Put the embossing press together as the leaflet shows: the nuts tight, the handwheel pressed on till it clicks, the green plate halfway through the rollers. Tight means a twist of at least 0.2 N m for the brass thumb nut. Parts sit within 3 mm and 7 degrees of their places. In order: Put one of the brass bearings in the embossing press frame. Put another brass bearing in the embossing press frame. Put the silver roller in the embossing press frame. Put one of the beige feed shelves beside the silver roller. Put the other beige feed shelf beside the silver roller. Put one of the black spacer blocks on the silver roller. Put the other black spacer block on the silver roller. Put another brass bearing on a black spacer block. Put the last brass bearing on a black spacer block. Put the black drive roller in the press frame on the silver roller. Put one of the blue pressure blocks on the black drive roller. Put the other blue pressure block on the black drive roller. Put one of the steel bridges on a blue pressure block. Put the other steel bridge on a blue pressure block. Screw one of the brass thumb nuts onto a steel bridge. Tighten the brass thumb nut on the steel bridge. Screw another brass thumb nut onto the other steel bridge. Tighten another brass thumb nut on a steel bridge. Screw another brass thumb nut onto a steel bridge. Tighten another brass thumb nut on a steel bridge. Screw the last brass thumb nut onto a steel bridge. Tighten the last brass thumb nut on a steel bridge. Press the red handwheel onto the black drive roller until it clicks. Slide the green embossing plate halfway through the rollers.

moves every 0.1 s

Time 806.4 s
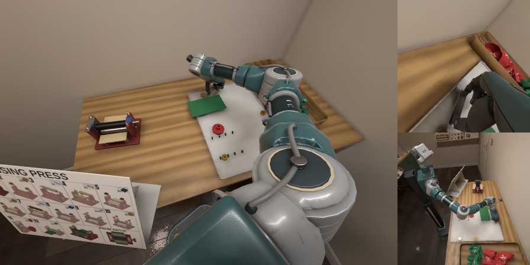C559 R521640400502600501583498556027t515518624i515575625m506544574r490540566l479539560e559574330 E464558

R508502500
R513502501500501499500
R516502502500502499500
R516502503
R517502503501501499500t499508500i500495500m500500499r500500499l500500499e506496499
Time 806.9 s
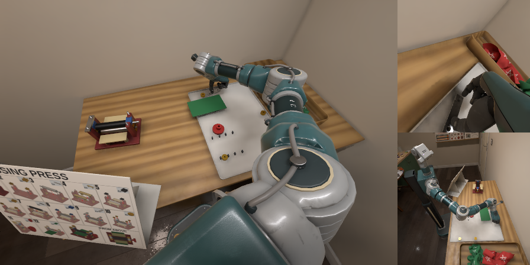C559 R527640402502600500584498555029t516515624i515575625m506544574r490540566l479539560e561574329 E464558

R517502503501502499500t500511499i501491499m500500497r500500497l500500498
R517502502t500513499i501491499l501500497
R514502500500498499500t499500500i499504500m500500501r500500501l501500501
R513502498500494499500i499508501
R512502496500490499500t498494501l500500502
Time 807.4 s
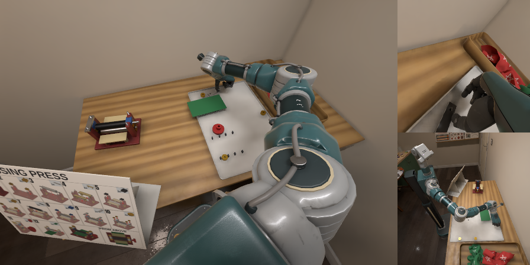C559 R534640403502600501581498558024t517520624i515574625m506544574r490540566l479539560e566572327 E464558

R511502495500488499500t497496500
R509500495500487499500
R508498495500487499500t500501500
R508498495501488500500
R508498495501488500500
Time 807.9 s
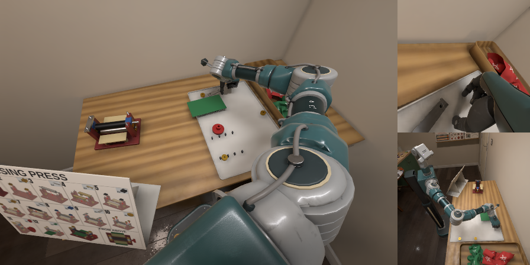C559 R539641401503600501566497575026t515518625i515575625m506544574r490540566l479539560e575569323 E464558

R508499495500489500500
R507499496500490500500
R504499497500494500500
hold
hold
hold
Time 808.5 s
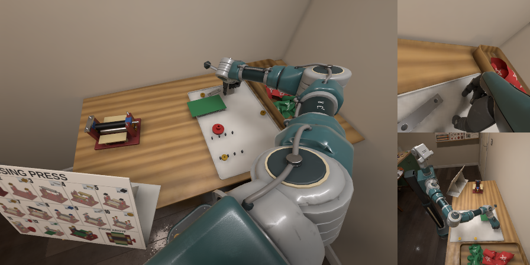C559 R541641400503600501557497582026t515519625i515575625m506544574r490540566l479539560e580567320 E464558

R499485499500498500500t500505500i499495500
R497473499500493500500
R491474498500482501500t500505500i500495500
R485486497500471501500i501496499
R481496498500465500500t501512497i502488497m500500498r500500498l500500498
